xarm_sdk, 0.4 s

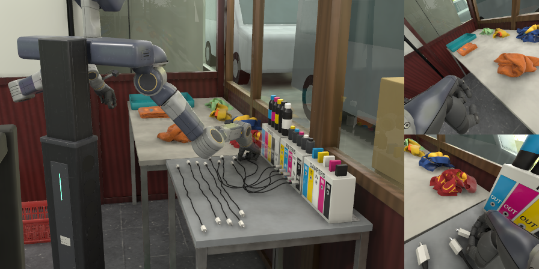R 584 -356 -4, 14 35 -93, 93 -36 0, 0, tips 17 38 105, 19 52 106, 6 44 71, -10 40 63, -21 40 57. L 451 266 195, 11 -23 -97, -91 -42 0, 7, tips 18 -31 106, 18 -63 108, 7 -44 74, -10 -40 66, -21 -40 59. Base. Camera -1259 -1146 692, 84 46 -28, 48 -88 0
right.set_servo_cartesian([584.1, -356.5, -4.0, -180.0, -22.0, 68.6])
right.set_gripper_position(0)
right.move_thumb(17.3, 37.8, 104.9)
right.move_index(19.3, 52.2, 106.3)
right.move_middle(6.0, 43.7, 70.7)
right.move_ring(-9.7, 39.7, 63.1)
right.move_little(-20.8, 39.6, 56.8)
left.set_servo_cartesian([451.4, 266.3, 194.7, -179.9, -14.9, -65.3])
left.set_gripper_position(64)
left.move_thumb(17.7, -31.3, 106.1)
left.move_index(17.8, -63.3, 107.7)
left.move_middle(6.7, -43.8, 74.0)
left.move_ring(-10.2, -40.0, 66.1)
left.move_little(-21.0, -39.5, 59.1)
base.move(0.0, 0.0, 0.0)

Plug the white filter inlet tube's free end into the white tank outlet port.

right.set_servo_cartesian([582.4, -356.0, 10.4, -180.0, -22.5, 67.6])
right.move_thumb(19.3, 49.8, 99.4)
right.move_index(21.2, 41.2, 100.9)
right.move_middle(6.1, 43.8, 65.8)
right.move_ring(-9.6, 39.6, 59.2)
right.move_little(-20.7, 39.6, 53.6)
left.set_servo_cartesian([451.4, 266.3, 194.7, -179.9, -15.0, -65.3])
left.set_gripper_position(61)
left.move_thumb(17.6, -30.8, 106.0)
left.move_index(18.2, -63.5, 108.3)
left.move_middle(6.6, -43.5, 73.2)
left.move_ring(-10.2, -40.0, 66.0)
left.move_little(-21.5, -39.6, 58.6)
base.move(0.0, 0.1, 0.0)
